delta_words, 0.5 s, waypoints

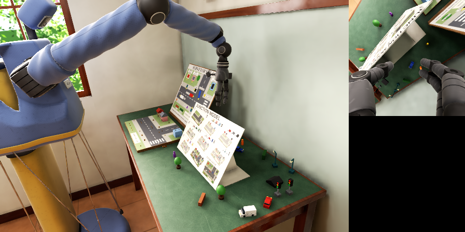R 209 411 1100, -10 99 -13, 40 16 90, 67, tips 0 -45 177, 15 44 178, -15 44 178. Base. Camera 702, -4 39 92, 100 10 0

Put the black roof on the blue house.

R right 102 down 87 near 153 tipaway 2 cw 17 tipright 2 open 1t500499500i500500500m500501500 B500500500
